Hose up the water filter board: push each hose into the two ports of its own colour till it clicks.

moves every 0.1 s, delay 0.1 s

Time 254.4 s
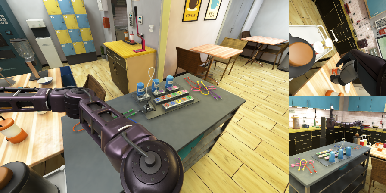C537 R361592302477594525426500432016t513519604i512560605m505536562r492533555l482533550e450563322 E422537

R515504509498509500500
R523506515497514500500
R529508520496517501500
R531508521495518501500
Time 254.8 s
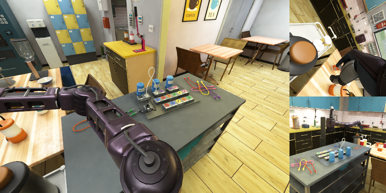C537 R367594306480595525418498442016t513519604i512560605m505536562r492533555l482533550e456564328 E422537

R530508521494518502500
R530508521494518502500
R531509522494518502500
R533509523493519502500
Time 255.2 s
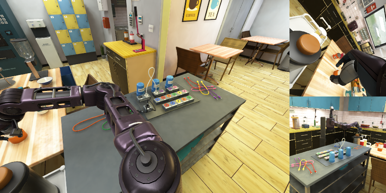C537 R379598316483596523406492466016t513519604i512560605m505536562r492533555l482533550e470567336 E422537

R534509524493518502500
R535510526493518501500
R536510527493518501500
R537510528492518502500
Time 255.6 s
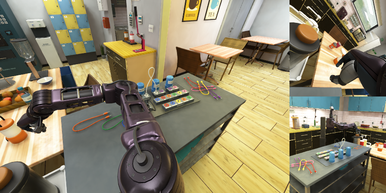C537 R394602326486597517401487494016t513519604i512560605m505536562r492533555l482533550e486568342 E422537

R539511530492518502500
R541512532493518501500
R543513532493517500500
R543513532493517500500
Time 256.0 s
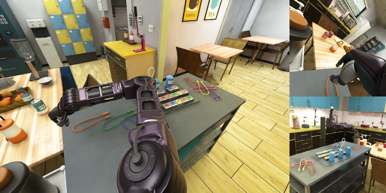C537 R412608341486599509404485525016t513519604i512560605m505536562r492533555l482533550e509562345 E422537

R542512532494517500500
R542512533494516501500
R543513532494516500500
R543513532494516500500e529485492
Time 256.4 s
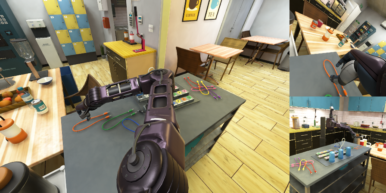C537 R429613353487599503412487546016t513519604i512560605m505536562r492533555l482533550e521556343 E422537

R542512532494517500500e525490492
R542512532494518499500
R541513532494518499500
R539513530495518499500
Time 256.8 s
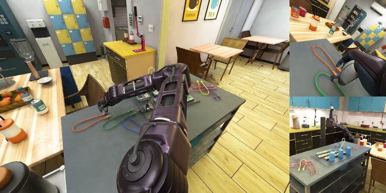C537 R447618367487599497426492567016t513519604i512560605m505536562r492533555l482533550e531550340 E422537

R538511529495519498500
R536511526496519498500
R534511524497519498500
R531509522497519497500
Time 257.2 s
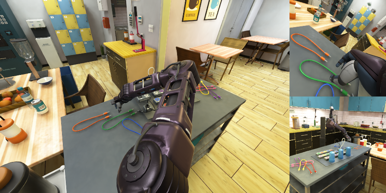C537 R464623379487599493447499585016t513519604i512560605m505536562r492533555l482533550e536547338 E422537

R529509520498519497500
R526509517499519497500
R523507515501519496500
R519506512502519496500
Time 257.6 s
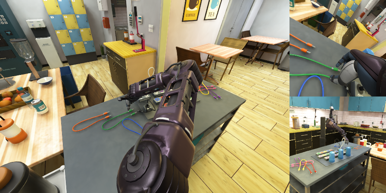C537 R477627388488599493473503596016t513519604i512560605m505536562r492533555l482533550e537547337 E422537

R516505509503519496500
R514506506505519496500
R513506505506518496500
R511506505508517497500
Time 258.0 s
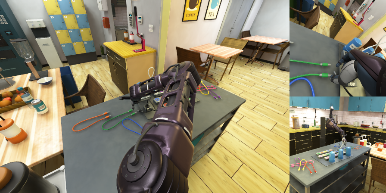C537 R485630393493600500501500600016t513519604i512560605m505536562r492533555l482533550e536549338 E422537

R510506504509517497500
R509506503511516497500
R508507502512515498500
R507507501514514498500
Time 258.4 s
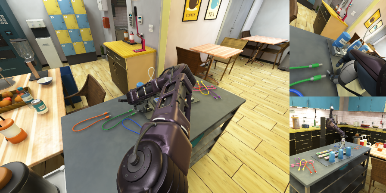C537 R490633395499599514525487596016t513519604i512560605m505536562r492533555l482533550e532551340 E422537

R506507501515513499500
R506509501515507500500
R506511501514501500500
R505512501509499500500
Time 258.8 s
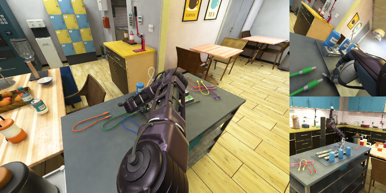C537 R493636397504594534540467586016t513519604i512560605m505536562r492533555l482533550e527556342 E422537

R504511501
R503506500
hold
hold
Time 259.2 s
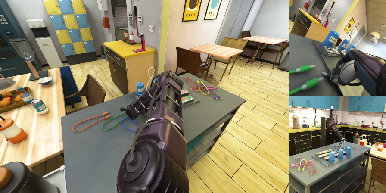C537 R495640398503591542539461583016t513519604i512560605m505536562r492533555l482533550e524558342 E422537

R499500499
R499500499499500499500i500499500
R500503499498502497500t500505499i501494499m500500499
R501505499497504494500t500500501i500499500m499500500
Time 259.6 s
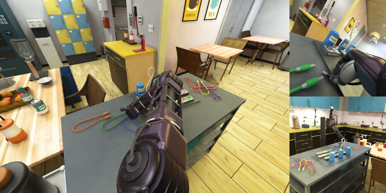C537 R495641398505591540540461583015t513520604i513558605m505536562r492533555l482533550e523559343 E422537

R501509499497505493500t500505499i500494499
R500511498496505493500t500499500i500501500m500500501
R500510498
R500508499499502498500
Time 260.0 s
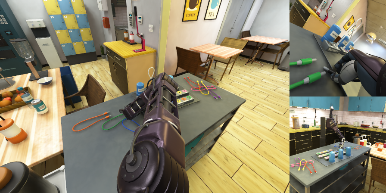C537 R496645397515592535541462583011t513522604i513556605m505536562r492533555l482533550e520561343 E422537

R500504499
hold
Rt500499501
hold
Rt500502501i500497500
Rt500503500
R499501500t500504500i500497500
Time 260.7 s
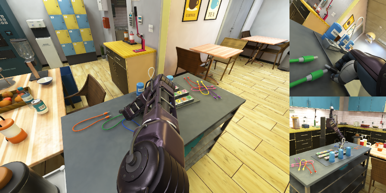C537 R496646397517592535542462582011t513523604i513557605m505536563r492533555l482533550e518563344 E422537

Rt500504500i500497500
Rt500503500i500497500
Rt500503500i500496500
Rt500504500i500496500
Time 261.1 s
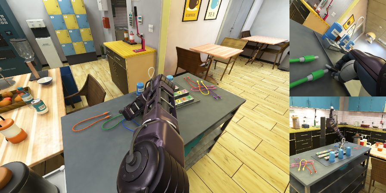C537 R496647397517592535542462582005t513528604i513553605m505536563r492533555l482533550e518563344 E422537

Rt500502499i500498499
Rt500509497i501491497m500500498r500501498l500500499
Rt502516494i503484494m500500497r500500497l500500498
Rt502518493i503483493
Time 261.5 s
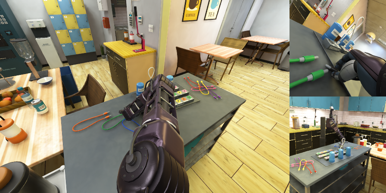C537 R496647397517592535542462582003t513529604i513552605m505536562r492534555l482533550e518563344 E422537

Rt502518493i503483493m500500497r500500498l500500498
R500499499m500500497r500500498l501500498
R499495499r500500498
R498491499m500500497r500500498l500500498
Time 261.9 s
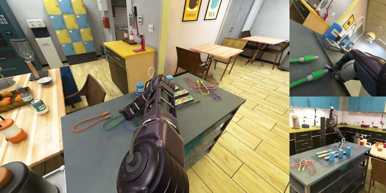C537 R496647397517592535542462582001t513530604i514550605m505537559r492534552l482533547e518563344 E422537

R497487498
R496485497m500500497r500500498l500500498
R497489498
hold
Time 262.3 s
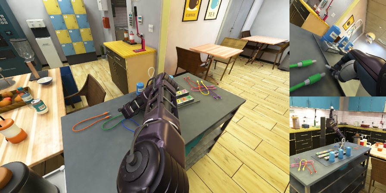C537 R495642397517592535542462582001t513530604i514551605m506537556r492533550l482533545e520561343 E422537

R499499499m500501498r500501498l500501499
hold
hold
hold
R494499506500500505500
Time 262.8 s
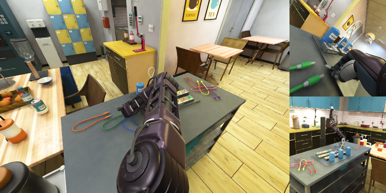C537 R495641397517592535542462582002t513530604i514551605m506538553r492534548l482534543e521560343 E422537

R488499513499500510500r500501499l500501499
R484500518498500514500
R483501520497500516500
R484502520497501518500
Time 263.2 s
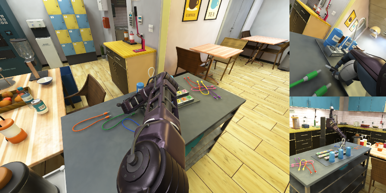C537 R489641403502594533547470583002t513530604i514551605m506538553r492535547l482535543e520561343 E422537

R485503518497501518500
R488503515497500518500
R490504512497500518500
R493506509497500517500
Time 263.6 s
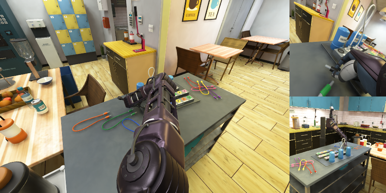C537 R483643410477593528554488584002t513530604i514550605m506538553r492535547l482535543e519561344 E422537

R495508507498500516500
R497508504499501510500
R498507501
R499503499500500500500
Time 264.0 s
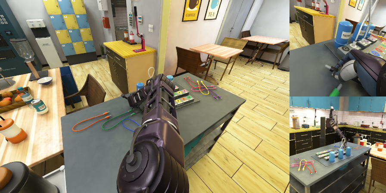C537 R480646413461588526555500583002t513530604i514550605m506538553r492535547l482535543e518563344 E422537

R500500499
hold
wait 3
R499499499t503518493r499501500
R498499499
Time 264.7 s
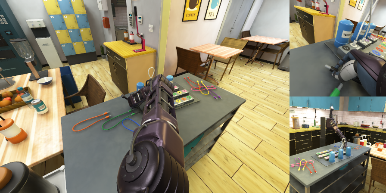C537 R480647413461588526555500583002t513530604i514550605m506538553r492535547l482535543e517563344 E422537

hold
hold
hold
R500501499t502514495i502488496
R500502499t502511496i501491497
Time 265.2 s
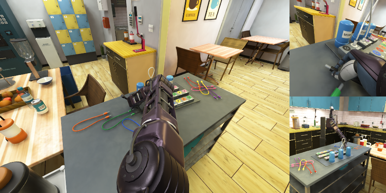C537 R480647414461588526555500583002t513530604i514550605m506538553r491536547l482535542e517564344 E422537

R500502499t501509497i500493498
R499502499t501507498i500494498
R499502499t501506498i501495498
R500502499t500505499i501495499m500500501r500500501l500499501
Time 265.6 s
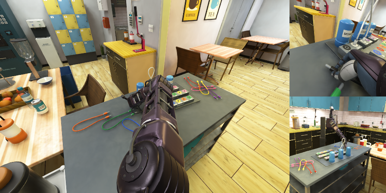C537 R480648414461588526555500583003t514529604i513551605m506538553r491536547l482535542e516564344 E422537

Rm500500502
Rt499504499i500496499r500500502l501499502
Rm500500502
Rr500499502
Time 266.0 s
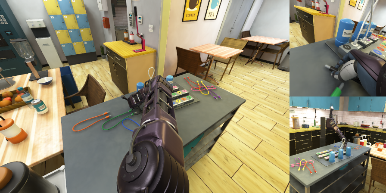C537 R480648414461588526555500583003t514529604i513552605m506538554r491536548l482534544e516564344 E422537

Rm500499502l500500501
hold
Rt498504499i500497500
Rt498503499i500498500m500500501r500500501l501500501
R500501499m500500501
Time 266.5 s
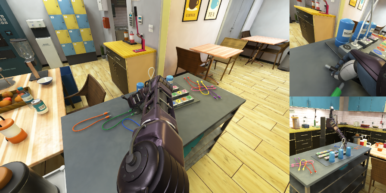C537 R480648414461588526555500583003t514529604i513552605m506536556r491535550l482534545e516564344 E422537

Rt498502499m500500502r500500501l501499501
Rr500500501l500499501
hold
Ri500499500r500499501l500500501
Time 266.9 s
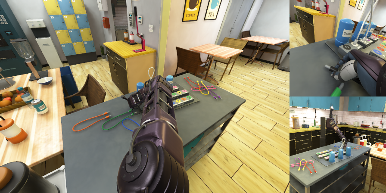C537 R480648414461588526555500583003t514528604i513552605m506536558r491535551l482533546e516565344 E422537

Rt499505499i501497499m500500501r500499501
Rt500512497i502490497
R500500499t500520493i503482493m500500499r500501499l500501499
Rt501523490i504479491m500500497r500500498l501501498
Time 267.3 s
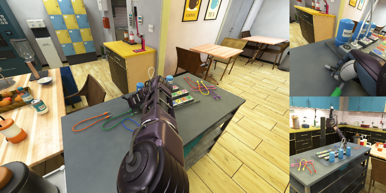C537 R480648414461588526555500583002t514529604i514551605m506536559r492534552l482533547e516565344 E422537

R500499500
R500496499t501523490i504479491m500500497r500500498l500501498
R500492499500499499500i504478490r500500498
R499487500497496496500m500500498l500500498
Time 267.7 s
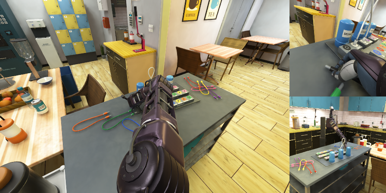C537 R480647414461588526555500583001t513530604i513551605m506536555r492534550l482535545e516564344 E422537

R499484500495493492500m500501498r500501498l500500498
R500484501494490489500
R499486501494488487500
R499487501494488486500
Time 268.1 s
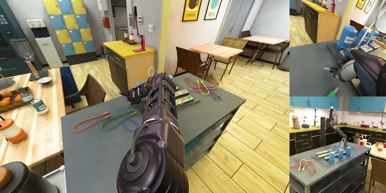C537 R480641414470594515545500589001t510530604i515550605m506537553r492535548l482535543e519561344 E422537

R499487501494488486500
R499487501495488486500
R499488501496488485500
R499488501496488485500
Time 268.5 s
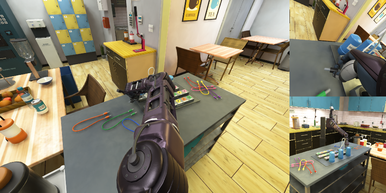C537 R480636415489599504529500596001t510530604i515550605m506537553r492535548l482535543e518561344 E422537

R499488501497488485500
R499488502498488485500
R500488502499487485500
R500489502499488485500
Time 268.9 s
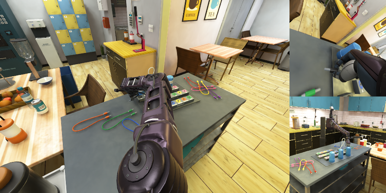C537 R481631416510599499512500599001t510530604i515550605m506537553r492535548l482535543e515561344 E422537

R500489502500488484500
R501489502500488484500
R501490502501488485500
R501491502502488485500
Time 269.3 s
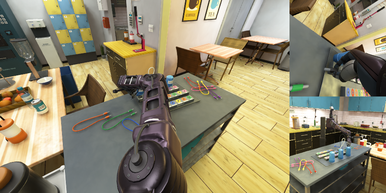C537 R482627417533594502494500600001t510530604i515550605m506537553r492535548l482535543e513562344 E422537

R502491503502488485500
R503492504503489485500
R504493505504489485500
R505495506504488485500
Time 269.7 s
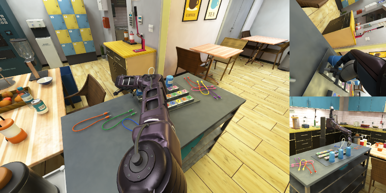C537 R484623420553583514475500597001t510530604i515550605m506537553r492535548l482535543e511563345 E422537

R506496506505488486500
R506498506506488486500
R506499506506488486500
R505500507507488486500
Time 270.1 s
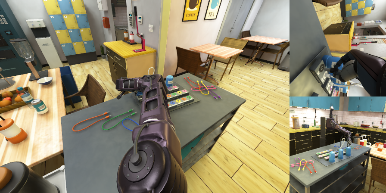C537 R487622423565571528460500592001t510530604i515550605m506537553r492535548l482535543e512563344 E422537

R506501507507489487500
R507503507507489488500
R508506509507489489500
R510511512505493493500
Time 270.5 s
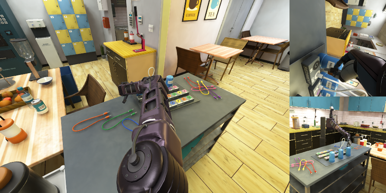C537 R490622427570554546445500584001t510530604i515550605m506537553r492535548l482535543e512564344 E422537

R510515513e486510500
R506514508e485509500
R502510503
R501506499
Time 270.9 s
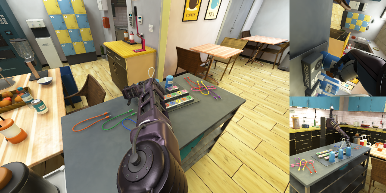C537 R493629432571550550442500581001t510530604i515550605m506537553r492535548l482535543e508568344 E422537

hold
hold
R499501499502500501500
R499503499504500502500
R498505499506500504500
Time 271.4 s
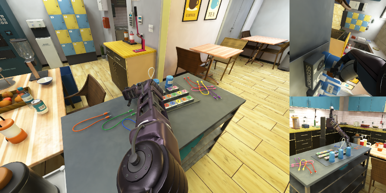C537 R493630432570550551442499581001t510530604i515550605m506537553r492535548l482535543e507569344 E422537

R498505499507500505500
R499504498506500504500
R499502498505500503500
R500502498
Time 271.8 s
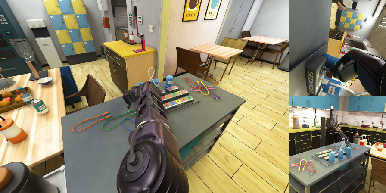C537 R492632433567549555442488581001t510530604i515550605m506537553r492535548l482535543e506571344 E422537

R501502498
R501502498
R500502498
R501502498501500502500
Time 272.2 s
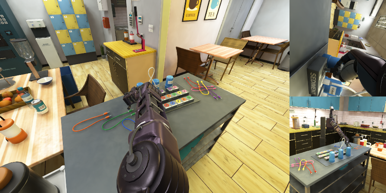C537 R493633432566549556442485580001t510530604i515550605m506537553r492535548l482535543e506572344 E422537

R501501497501500504500
R502501496500500505500
R502501497500499505500
R501501498500499503500
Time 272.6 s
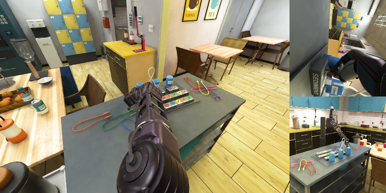C537 R493634432564552557443481580001t509531604i515550605m506537553r492535548l482535543e507571344 E422537

hold
hold
Rt507522491i502478490r500501499
Rt507525489i503475488
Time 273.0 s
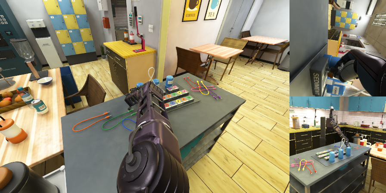C537 R493634432562553558443480580001t509531604i515550605m506537553r492535548l482535543e508571344 E422537

R500501497501500500500t508528486i504472485
R500501496503500500500t508529485i505471484
R500503497503500500500
R500506498
